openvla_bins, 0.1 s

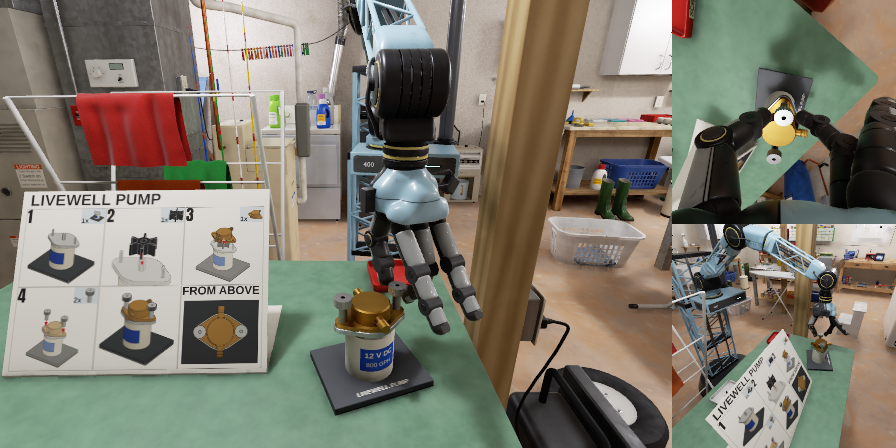R 93 86 557, 1 94 35, 47 31 -83, 33, tips 0 -29 176, 30 117 164, 0 27 178, -30 122 159. Base. Camera 1316, -1 -93 -36

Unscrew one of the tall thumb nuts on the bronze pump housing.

127 128 128 129 159 141 55 128 128 128 128 128 128 128 128 128 128 128 128 128 128 128
